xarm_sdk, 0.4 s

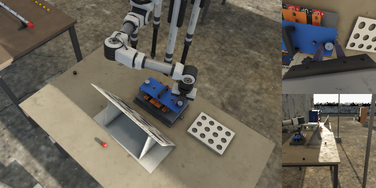R 475 461 913, 0 0 -100, -38 93 0, 35. Base. Camera 1097 677 1839, -47 -35 -81, -64 77 3
arm.set_servo_cartesian([475.4, 461.1, 912.7, 180.0, -0.2, -157.9])
arm.set_gripper_position(271)
base.move(0.0, 0.0, 0.0)

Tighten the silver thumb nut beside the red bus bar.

arm.set_servo_cartesian([476.0, 461.1, 911.9, 180.0, -0.1, -104.8])
arm.set_gripper_position(0)
